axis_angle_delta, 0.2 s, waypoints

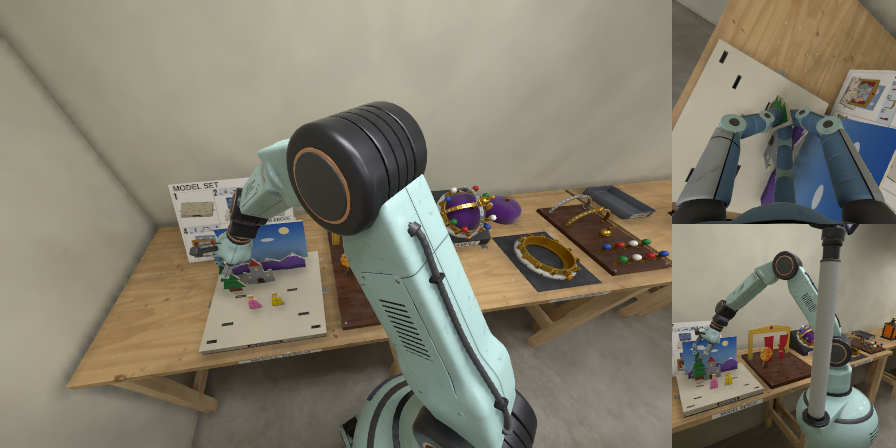R 501 323 163, 15 48 -87, 97 -26 2, 0, tips 0 -11 146, 6 4 145, -4 4 145. Base. Camera 43 178 700, 65 -28 -70, -39 -92 0

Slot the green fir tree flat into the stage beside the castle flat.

position: -0.2 0.0 -1.5; rotation: 0.30 -0.84 -0.45 0.3; gripper: 2.0; thumb: 0.0 2.2 -1.4; index: -2.4 -1.5 -2.0; middle: 2.4 -1.5 -2.1
base: 0.0 0.0 0.0
